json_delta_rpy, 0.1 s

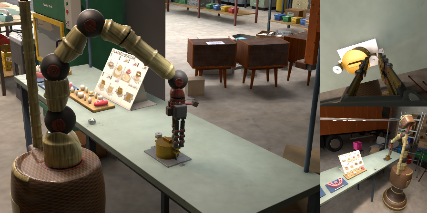R 482 -185 959, 0 0 -100, -13 -99 0, 31. Base. Camera -428 -1745 1786, 44 83 -35, 88 -47 0

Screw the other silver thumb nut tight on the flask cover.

{"arm": {"position": {"x": 0.1, "y": -0.6, "z": -0.2}, "grip": 0.30}}
